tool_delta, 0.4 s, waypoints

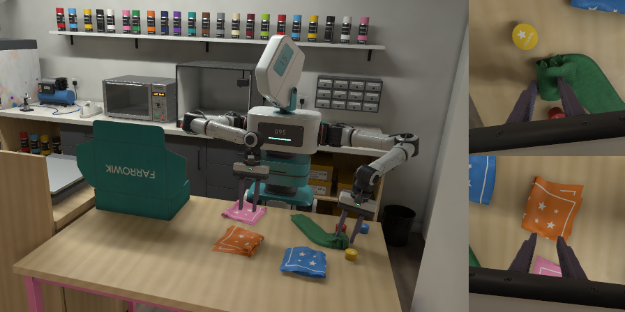R 74 635 1296, -5 98 -21, -97 0 26, 41. L 441 717 1244, -16 99 4, -95 -17 26, 42. Base. Camera 747, 1 32 95, 100 -4 0

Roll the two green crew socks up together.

R500500500 L500498512500500500500 B500500500
